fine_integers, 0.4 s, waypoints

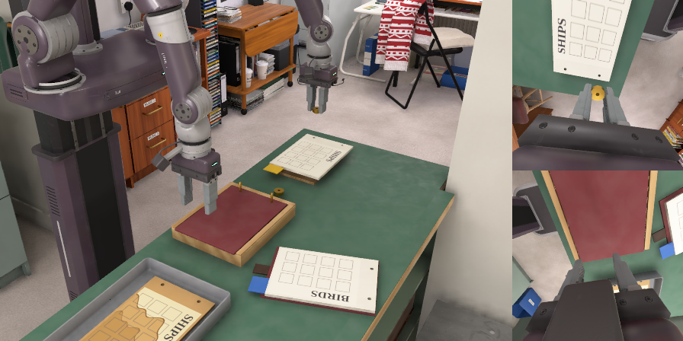R 407 -142 105, 1 -1 -100, 100 -1 1, 54. L 403 402 126, 1 0 -100, -100 0 -1, 24. Base. Camera 1049 -891 747, -48 72 -50, 84 55 -1
40687,-14229,10494,22253,21999,-47,5437,40295,40245,12642,-22196,22099,-59,2411,0,0,0

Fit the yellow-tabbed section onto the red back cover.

39451,1064,10754,22525,21874,137,5437,40293,40183,12650,-22192,22090,-42,15,7,-8,1
